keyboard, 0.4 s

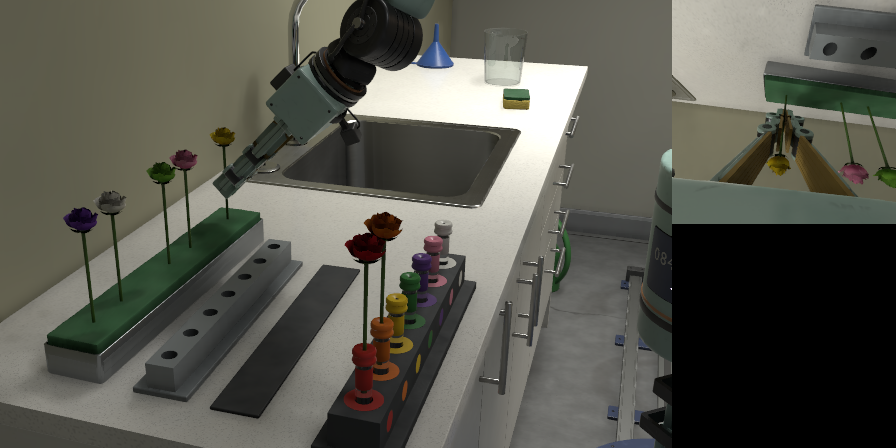R -163 446 1273, -66 71 24, -35 0 -94, 3. Base. Camera 562, 0 38 93, 100 0 0

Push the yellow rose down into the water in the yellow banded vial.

> r23 x3
